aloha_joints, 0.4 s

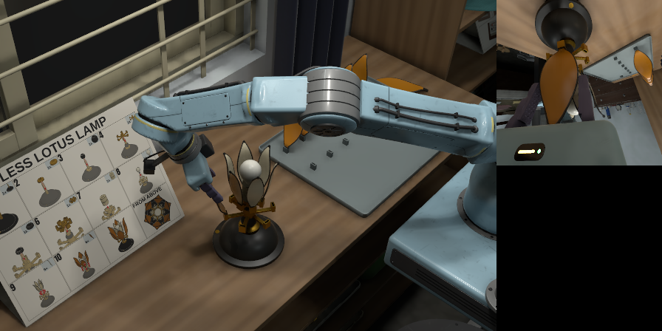R joints -55 66 -35 59 -17 107 116, 527 356 198, -22 -44 -87, 85 -53 5, 59. Torso joints 532. Base. Camera -202 1042 1139, 50 -55 -67, -73 -69 2
[-0.964, 1.148, -0.606, 1.026, -0.303, 1.863, 2.020, 0.81, 0.532, 0.000, 0.000, 0.000]

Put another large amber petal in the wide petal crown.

[-0.951, 1.151, -0.606, 0.947, -0.356, 1.962, 1.982, 0.81, 0.532, 0.000, 0.000, 0.000]
